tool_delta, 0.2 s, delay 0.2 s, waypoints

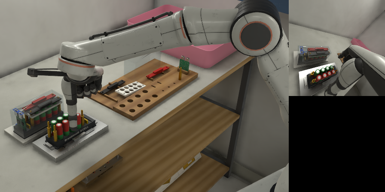R -181 705 1034, -4 100 9, -6 -9 99, 99, tips 21 -15 175, 22 148 176, 9 62 105, -14 57 94, -30 55 85. Camera 1604, 2 54 84, 100 -4 0

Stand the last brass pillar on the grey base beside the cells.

R491510487501499500483t500515502i499490502m500499500l501500499
